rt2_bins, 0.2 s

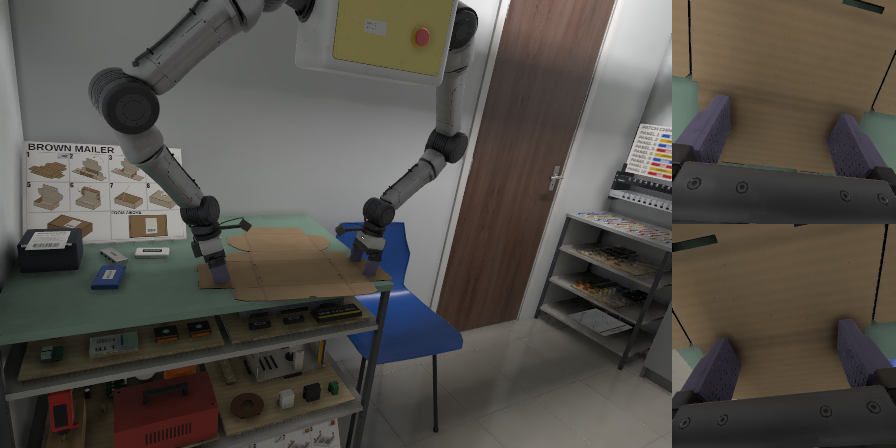R 111 -135 837, 1 15 -99, 100 -5 0, 94. L 135 291 840, -2 -30 -95, -100 5 0, 94. Base. Camera -872 464 1332, 85 -42 -31, -40 -91 13

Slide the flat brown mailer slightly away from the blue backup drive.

0 127 128 138 127 128 129 0 128 126 138 128 128 128 0 128 128 128
